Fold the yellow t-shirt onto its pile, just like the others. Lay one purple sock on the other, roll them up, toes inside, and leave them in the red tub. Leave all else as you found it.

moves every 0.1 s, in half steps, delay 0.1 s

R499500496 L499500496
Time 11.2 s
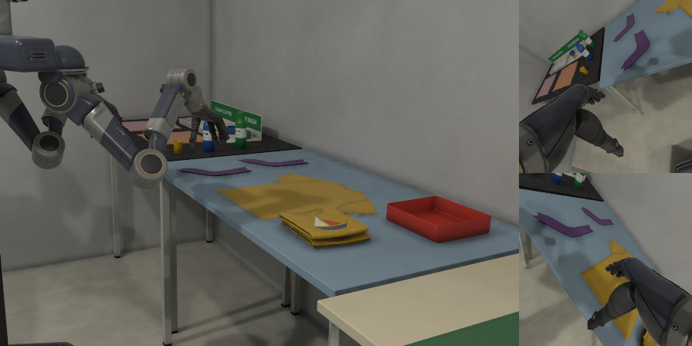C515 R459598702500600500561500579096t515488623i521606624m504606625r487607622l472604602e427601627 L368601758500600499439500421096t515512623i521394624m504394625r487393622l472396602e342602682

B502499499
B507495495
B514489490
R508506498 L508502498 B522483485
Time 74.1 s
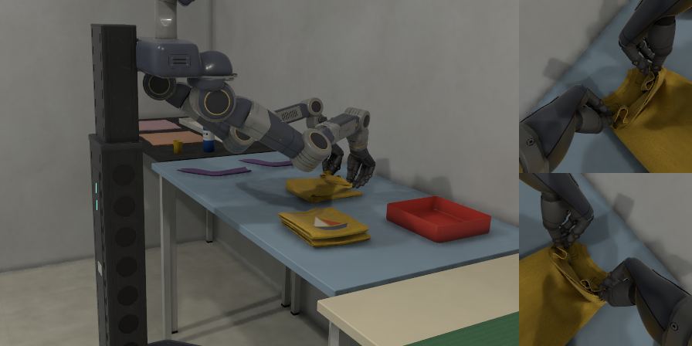C515 R577632720473596491564525573000t515540625i521552626m504550625r487546622l473549609e534587639 L561632750478596483404475485000t516460625i522448626m505448624r488453621l473451610e484595718

hold
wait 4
R497496497
hold
R498498499
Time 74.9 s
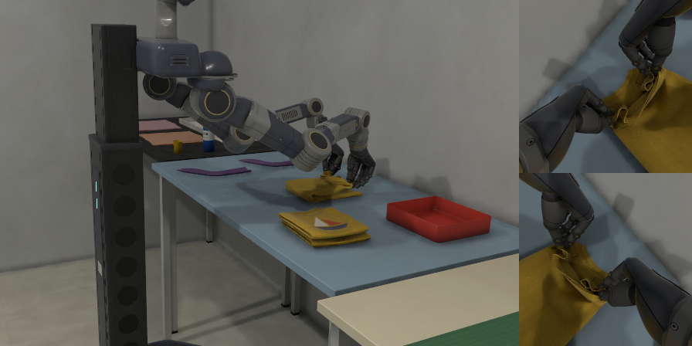C515 R577632720473596491564525573000t515540625i521552626m504550625r487546622l473549609e534587639 L562632750478596483404475485000t516460625i522448626m505448624r488453621l473451610e484594718

hold
hold
hold
hold
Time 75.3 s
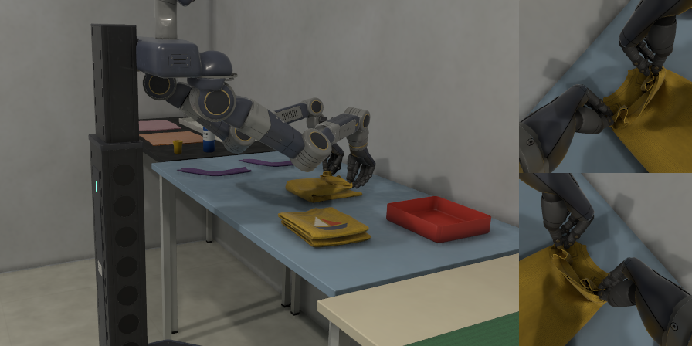C515 R577632720473596491564525573000t515540625i521552626m504550625r487546622l473549609e534587639 L562632750478596483404475485000t516460625i522448626m505448624r488453621l473451610e484594718

hold
hold
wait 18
R501500502 L501500502
R503500503 L503502503
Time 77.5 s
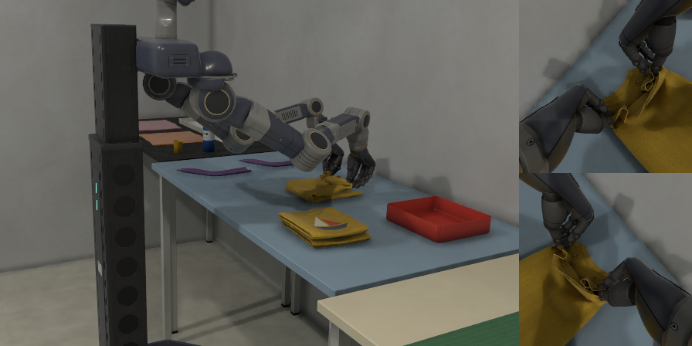C515 R577632720473596491564525573000t515540625i521552626m504550625r487546622l473549609e534587639 L561632750478596483404475485000t516460625i522448626m505448624r488453621l473451610e484594718

R506500507 L506502507
R508502506 L507502509
R506502507 L506502507
R505500505 L504500505
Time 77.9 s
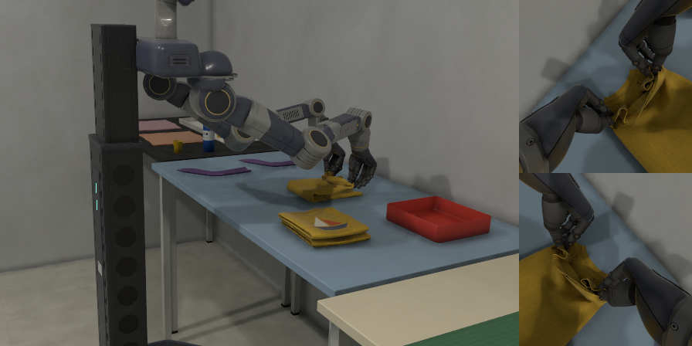C515 R579632721473596491564525573000t515540625i521552626m504550625r487546622l473549609e534586641 L563633752478596483404475485000t516460625i522448626m505448624r488453621l473451610e485593719

L501498502
hold
hold
hold
hold
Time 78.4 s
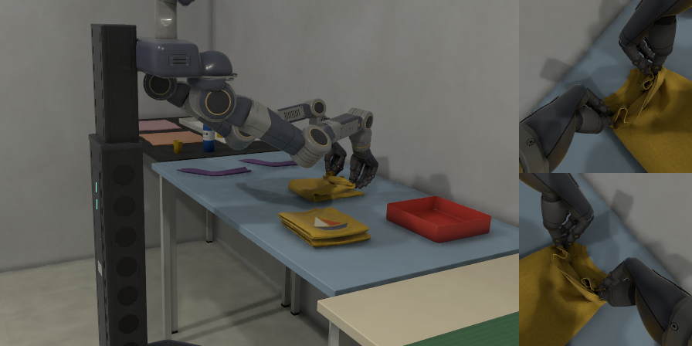C515 R580633722473596491564525573000t515540625i521552626m504550625r487546622l473549609e534585642 L564633752478596483404475485000t516460625i522448626m505448624r488453621l473451610e485592720

Rt503531484i498483492m500495496r500503500l499502500 L498500501t503468485i497518492m500505497r499498501l499498500
R498500501501500498500t501512494i500500499m500506499r499511501l497511501 L498500501501500498500t501487494i498503498m499495500r500492500l496489501
Rt499489499i499513500m500514500r499520501l498519501 L498498501t499510499i499487500m499485501r499480502l498481501
R500498500503500497500t499478501i496518500m500517501r499521500l500520500 L500498500499500496500t499519499i499481499m500481501r500480500l500480500
Rt500475501i498517500m500515501r501515500 L500496500501500496500t500524500i500481499m500484501r501486500
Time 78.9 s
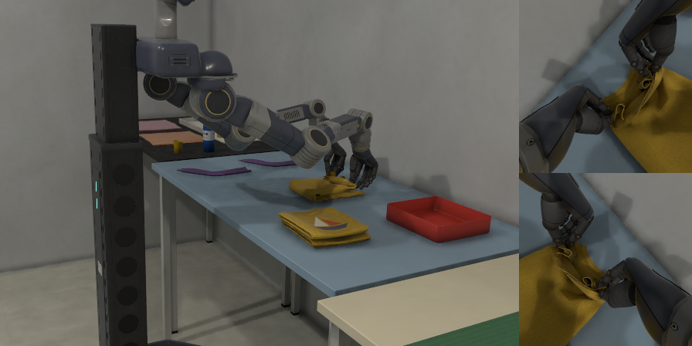C515 R580633722474596491564524573000t515542623i524556626m504556624r487556623l470558610e534586641 L564633752479596483404476485000t515459624i521445626m504443625r487445622l470442610e485593720

R500498500503500497500t500486500i498511499m500511500r501509499l501507499 L500498500501500496500t500514500i500489499m500492500r501492499l501493499
R500498500503500497500t500496499i499504499l501505499 L501498502501500496500t500504500r500494499l501495499
R502498499503500497500t500501500m500502500 L501498502501500496500e501496498
R505498503505500496500 L502500501500500494500i500501500r500498500e501498496
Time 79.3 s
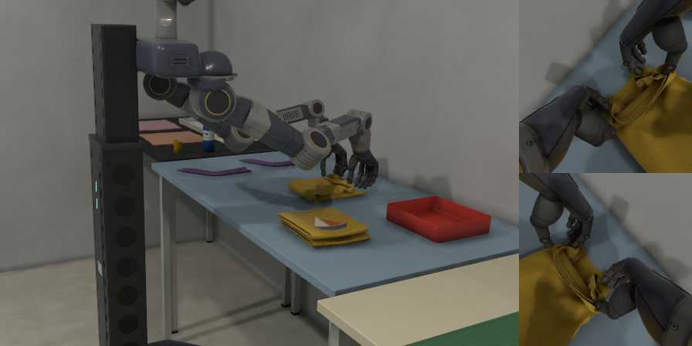C515 R581633722476597494565520573037t515520624i521573625m504572625r487572622l472572609e534587640 L565633753482597484403480485037t515480624i521427625m504428625r488429622l472428610e484593719

R505498505507500494500 L507500502500500492500
R507500504507500494500 L510500506502500491500
R510500507507500494500 L510500507502500491500
R513500509507500494500 L512500507502500491500
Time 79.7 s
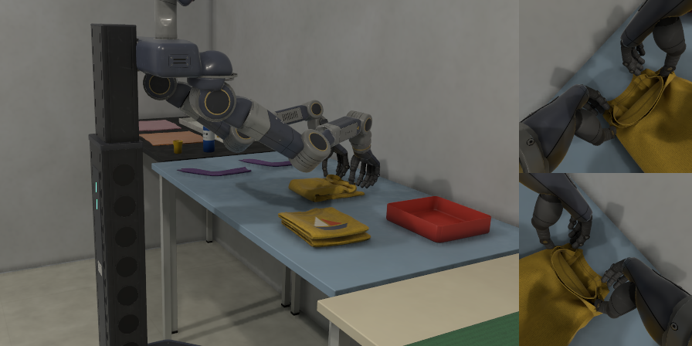C515 R583633723480598498565515574036t515521624i521572625m504572625r487573622l472575609e534588639 L567633754488598484402485485036t515479624i521428625m504428625r488427622l472426609e484594719

R513500509507500494500 L513500509501500489500
R513500509507500494500 L513498509501500489500
R513498509507500494500 L514500506502500491500
R515496508507500494500 L517498508502500493500
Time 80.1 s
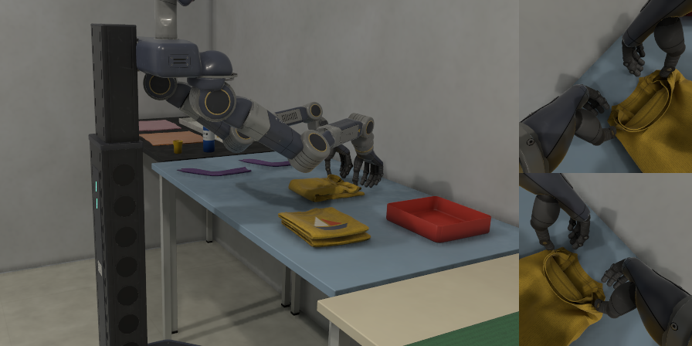C515 R586633726484599503566508575036t515521624i521572625m504572625r487573622l472575609e533588640 L571633756495599485401492485036t515479624i521428625m504428625r488427622l472426609e484594719

R517496508505500495500 L515496510500500494500
R517496510505500495500 L515496510500500494500
R515494510 L515494510500498494500
R507492504503500497500 L508490506501500496500
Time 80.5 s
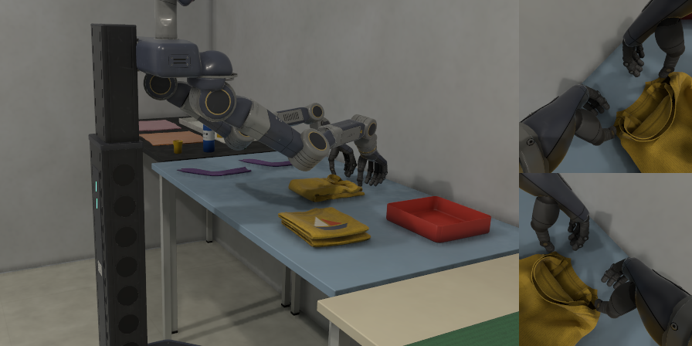C515 R591633728488599507566503575036t515521624i521572625m504572625r487573622l472575609e533587642 L575633758499599486401497485036t515479624i521428625m504428625r488427622l472426609e485592722

R502486499505500496500 L501486504501500496500
R500474492503500497500 L494474502501500496500
R497462488503500497500 L488462503501500496500
R496456487503500497500e509492481 L487456504501500496500
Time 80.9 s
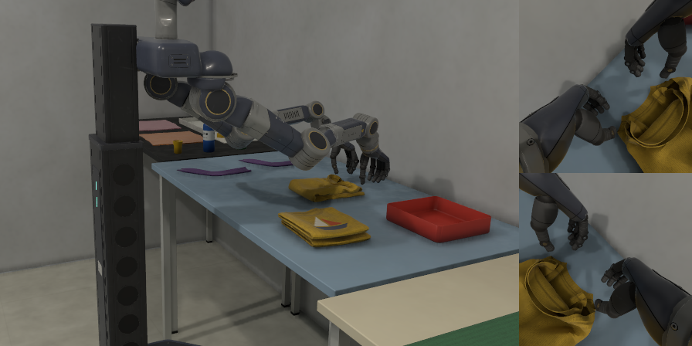C515 R592630728490599510566499575036t515521624i521572625m504572625r487573622l472575609e534587641 L576630759503599486401501485036t515479624i521428625m504428625r488427622l472426609e485591722

R493460483e509490481 L483458505
R490466480 L478468504
R483474478 L471476500500500500500
R473480470 L459480493
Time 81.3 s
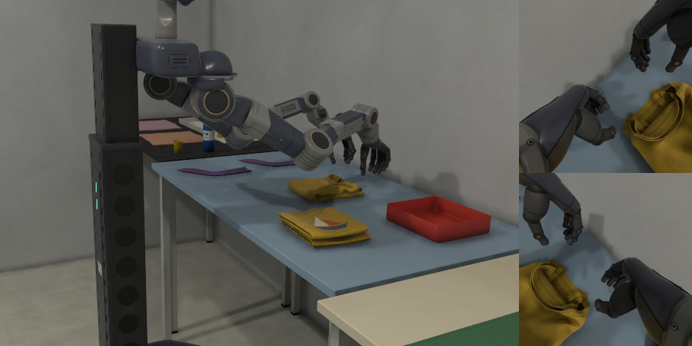C515 R591621725491599511566497575036t515521624i521572625m504572625r487573622l472575609e535586636 L573621760505599487401503485036t515479624i521428625m504428625r488427622l472426609e485592721

R463482463498500501500 L449480489499500502500
R453484457497500503500 L440484486499500504500
R451490458495500505500 L437488484499500504500e485522477
R468494474 L459494489499500504500
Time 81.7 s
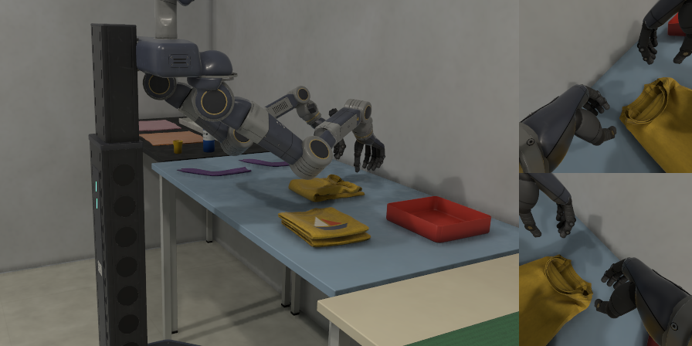C515 R584617717491599510566498575036t515521624i521572625m504572625r487573622l472575609e534591627 L562617758504599487401502485036t515479624i521428625m504428625r488427622l472425609e482597716

L486498496
R498500501
L499500502
hold
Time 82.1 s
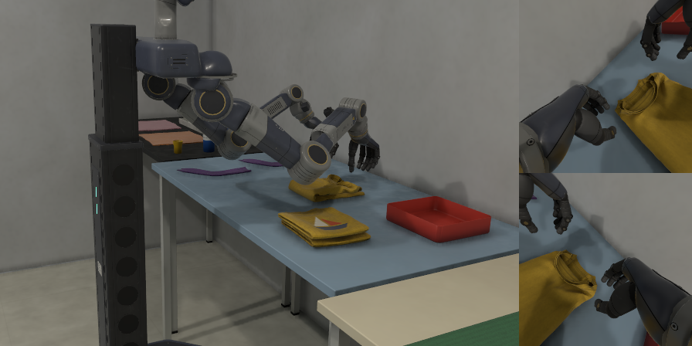C515 R580617713489599509566500575036t515521624i521572625m504572625r487573622l472575609e533593625 L557617757502599487401500485036t515479624i521428625m504428625r488427622l472425609e480599714

hold
hold
L496498501
hold
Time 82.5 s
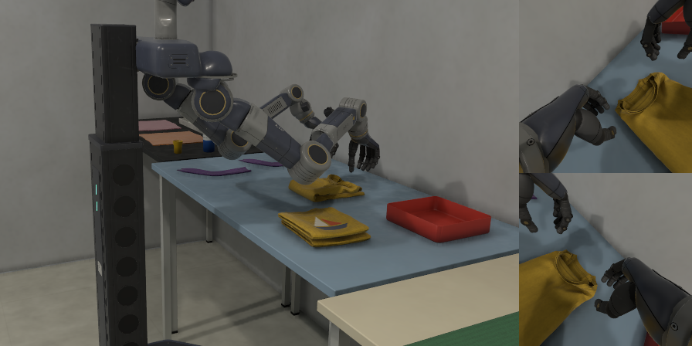C515 R580617713489599509566501575036t515521624i521572625m504572625r487573622l472575609e533593625 L557617757502599487401500485036t515479624i521428625m504428625r488427622l472425609e480599714

L498498501
hold
hold
R472502512498506501500 L485498500
R444504524496512501500e495506512 L473498499
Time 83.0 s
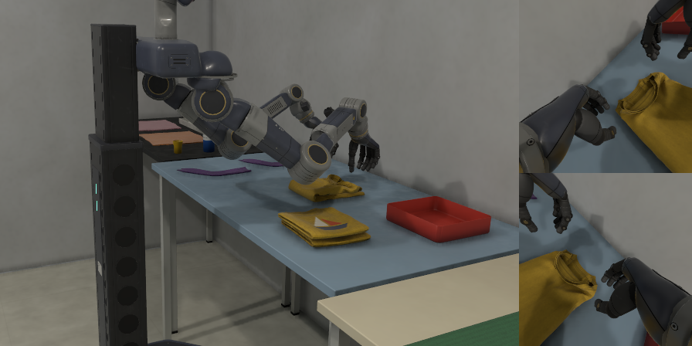C515 R580617713489599509566501575036t515521624i521572625m504572625r487573622l472575609e533593625 L557617757502599487401500485036t515479624i521428625m504428625r488427622l472425609e481599714

R435508528494512502500e496504516 L464500498
R441508525495512504500 L458500497
R444510524495510504500 L449502498
R450514520495510504500 L446500499
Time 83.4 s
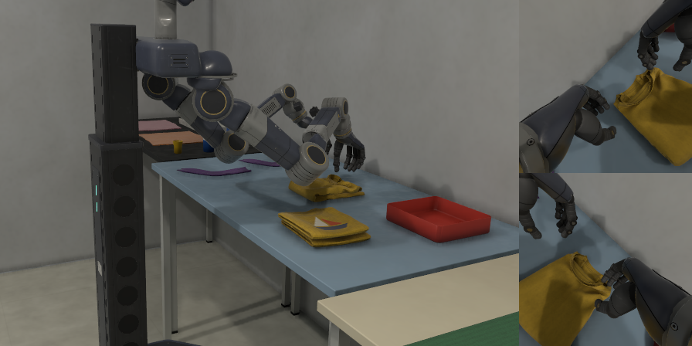C515 R568618719488599507573504569036t515521624i521572625m504572625r487573622l472575609e532595628 L550617757502599487401500485036t515479624i521428625m504428625r488427622l472425609e477603713

R449516518495508504500 L441500498
R449516516493508504500 L437502497
R450520516493508504500 L435502497
R454522515493506506500 L437500497
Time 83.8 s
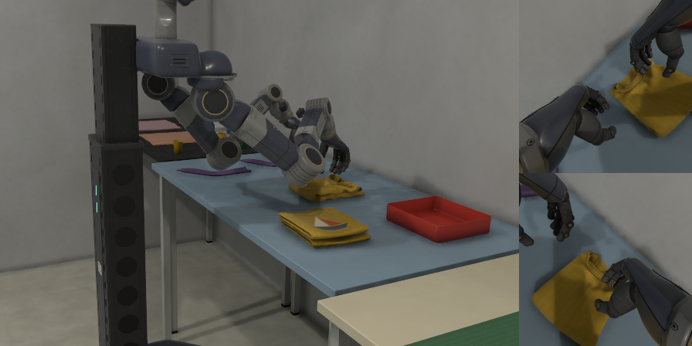C515 R557622723486599503577509563036t515521624i521572625m504572625r487573622l472575609e530597632 L537617756502599487401500484036t515479624i521428625m504428625r488427622l472425609e471608711

R466522512495504504500 L439500498
R479522508497504503500 L443502497e482514495
R488522503 L449502498e484510494
R496522501 L456500498
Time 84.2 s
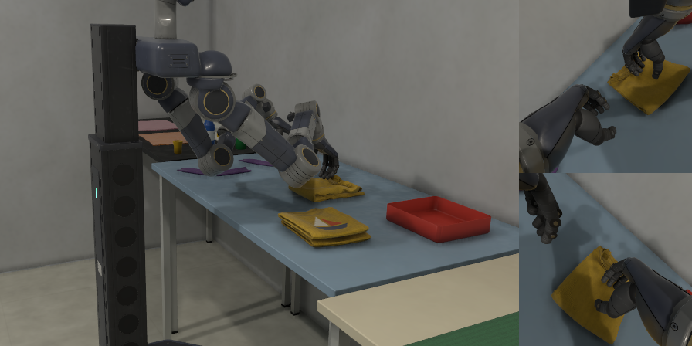C515 R549627726482598500579514559036t515521624i521572625m504572625r487573622l472575609e528598636 L524618756502599487401500484036t515479624i521428625m504428625r488427622l472425609e465613710

R501520502 L462500498
R501518502 L472500497
R503512503 L485500498
R507504504
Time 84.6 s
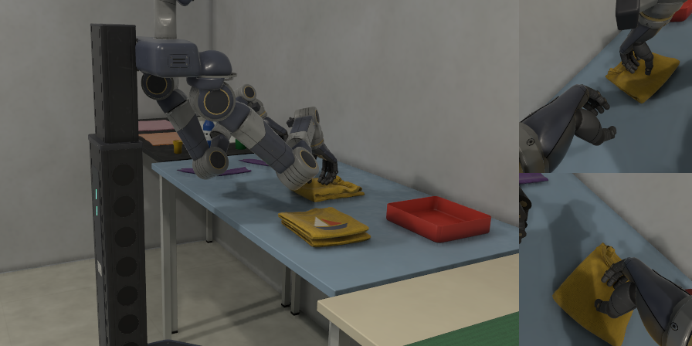C515 R549632726482598500579515559036t515521624i521572625m504572625r487573622l472575609e526600636 L516618756502599487401500485036t515479624i521428625m504428625r488427622l472425609e461616710

R514500506
R519500509
R520498513 L498498501
R520498513e510484512
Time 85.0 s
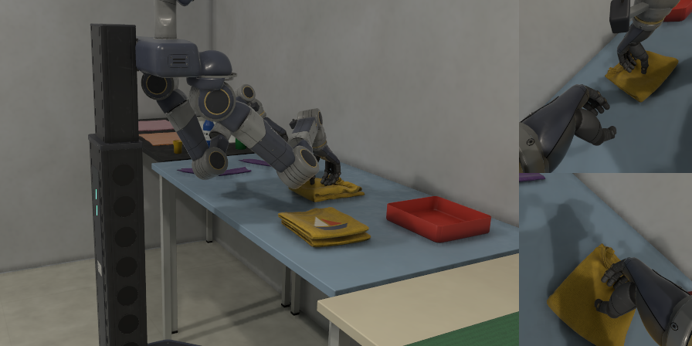C515 R552633728482598499579515559036t515521624i521572625m504572625r487573622l472575609e527599637 L515618756502599487401500485036t515479624i521428625m504428625r488427622l472425609e461616710

R522500511e511484509
R524498510
R524498512
R525500514
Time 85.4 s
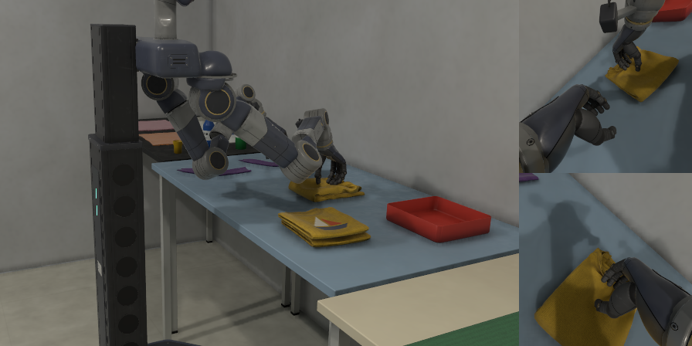C515 R557633731482598500579515559036t515521624i521572625m504572625r487573622l472575609e529596640 L515618756502599487401500485036t515479624i521428625m504428625r488427622l472425609e462616710

R525502514
R525500514
R527498513
R527498513
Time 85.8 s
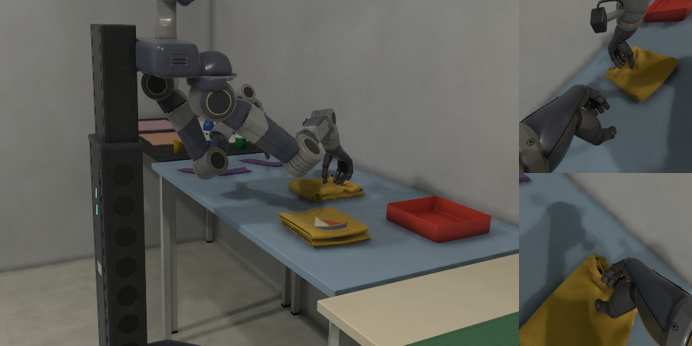C515 R563633734482598500579515559036t515521624i521572625m504572625r487573622l472575609e530592644 L515618756502599487401500485036t515479624i521428625m504428625r488427622l472425609e462616710

R527498513
R523500514
R522500512
R522500511
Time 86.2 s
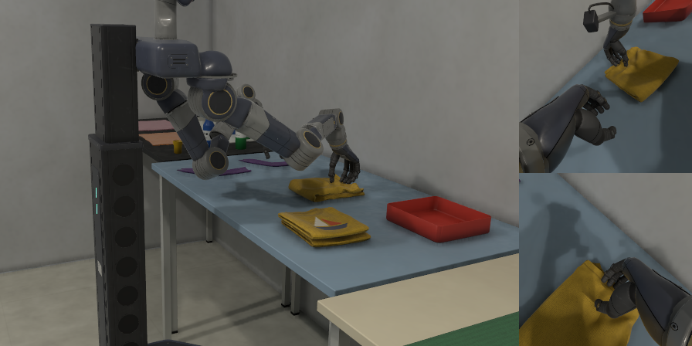C515 R570634738482598500579515559036t515521624i521572625m504572625r487573622l472575609e530589649 L515618756502599487401500485036t515479624i521428625m504428625r488427622l472425609e462616710

R519498509
R517498508
R517498508
R512498507
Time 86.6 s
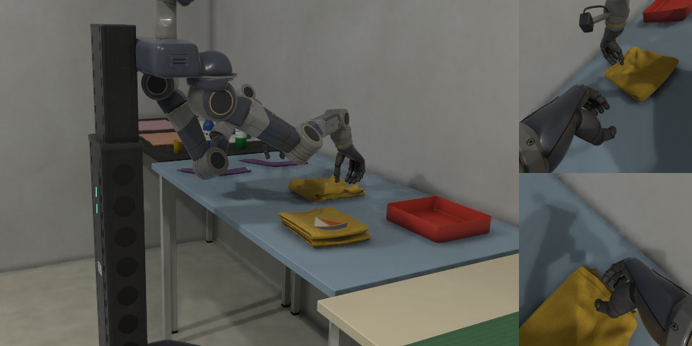C515 R574634740482598499579515559036t515521624i521572625m504572625r487573622l472575609e530585653 L515618756502599487401500485036t515479624i521428625m504428625r488427622l472425609e462616710

R507500504
R507498502
R504490499501500498500
R503482497503500497500
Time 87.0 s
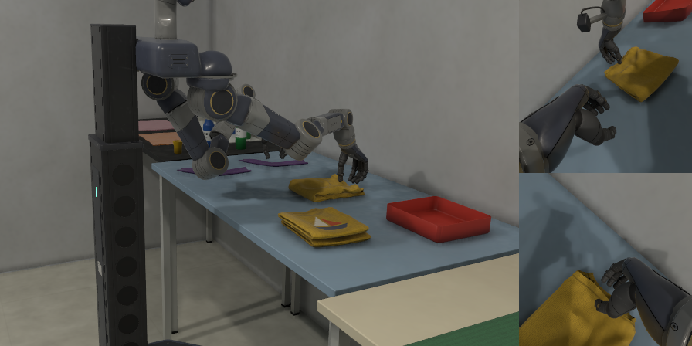C515 R577634742482598500579515559036t515521624i521572625m504572625r487573622l472575609e530583656 L515618756502599487401500485036t515479624i521428625m504428625r488427622l472425609e462616710

R505474495505498495500
R504466493505498495500
R503466489505498496500
R505466488507496496500e512496478
